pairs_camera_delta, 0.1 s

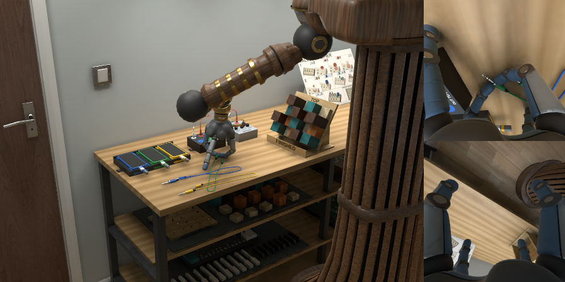R 890 -285 2314, 1 92 39, -93 15 -34, 195, tips 0 -110 179, 109 0 179, 0 109 179, -109 0 179. L 26 70 2222, -6 90 42, 91 22 -34, 5, tips 0 13 161, 137 0 164, 1 -12 162, -138 0 164. Base. Camera 938, -1 -92 -39

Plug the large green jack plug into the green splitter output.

R: position x=+0 y=+0 z=+0 rotation rx=+0.0 ry=+0.0 rz=+0.0 thumb thumb_x=+0 thumb_y=+0 thumb_z=+0 index index_x=+0 index_y=+0 index_z=+0 middle middle_x=+0 middle_y=+0 middle_z=+0 ring ring_x=+0 ring_y=+0 ring_z=+0 | L: position x=+0 y=+2 z=+1 grip=-5 thumb thumb_x=+0 thumb_y=-8 thumb_z=-5 index index_x=-8 index_y=+0 index_z=+5 middle middle_x=-1 middle_y=+12 middle_z=-9 ring ring_x=+8 ring_y=+0 ring_z=+6 | base forward=+0 left=+0 turn_left=+0.0
